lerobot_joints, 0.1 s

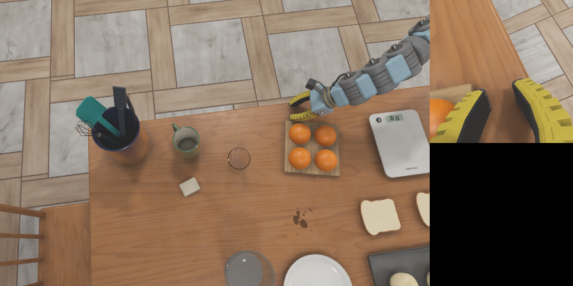R joints 11 12 18 13 2 -22 47, 612 -516 15, 16 -59 -79, -96 -26 1, 30. Torso joints 498. Base. Camera 1098 -654 1003, -29 -8 -95, -29 96 1
{"j1.pos": 10.5, "j2.pos": 12.4, "j3.pos": 18.4, "j4.pos": 13.0, "j5.pos": 1.6, "j6.pos": -22.5, "j7.pos": 46.8, "grip.pos": 32, "t1.pos": 498.0, "forward.pos": 0.0, "left.pos": 0.0, "turn_left.pos": 0.0}

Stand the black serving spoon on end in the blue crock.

{"j1.pos": 10.4, "j2.pos": 13.9, "j3.pos": 17.9, "j4.pos": 11.1, "j5.pos": 1.6, "j6.pos": -20.7, "j7.pos": 42.5, "grip.pos": 32, "t1.pos": 498.0, "forward.pos": 0.0, "left.pos": 0.0, "turn_left.pos": 0.0}
